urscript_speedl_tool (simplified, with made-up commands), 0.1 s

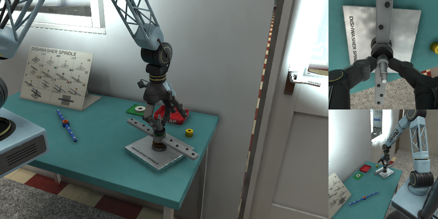R -13 536 950, 4 100 3, 71 -5 70, 18, tips 0 -23 175, 30 109 170, 0 19 178, -30 110 168. Camera 669, 0 45 89, 100 -1 0

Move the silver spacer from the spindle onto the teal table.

speedl(in_tool([0.000, 0.002, -0.065, 0.00, 0.00, 0.00]), a=5)
rq_move(249)
set_thumb([0.000, 0.000, 0.000])
set_index([0.000, 0.019, -0.009])
set_middle([0.000, 0.000, 0.000])
set_ring([0.000, -0.022, 0.016])
